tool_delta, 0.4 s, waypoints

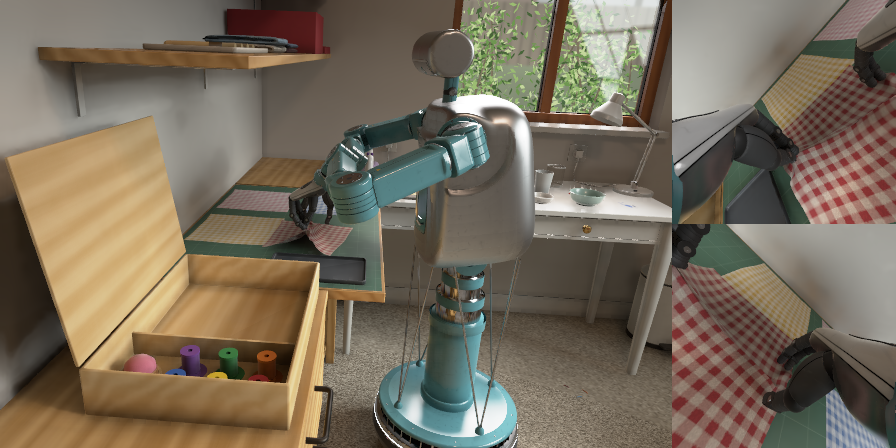R -39 507 1522, 0 100 0, -98 0 19, 48, tips 16 15 125, 24 78 126, 6 78 126. L -74 464 1343, 0 100 0, 98 0 -19, 0, tips 15 -42 124, 25 -46 124, 6 -44 124. Base. Camera 532, 1 32 95, 100 -4 0

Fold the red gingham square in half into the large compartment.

R500500510500500500500t500500500i500500500m500500500 L500500500500500500500t502484494i497507497m500505497
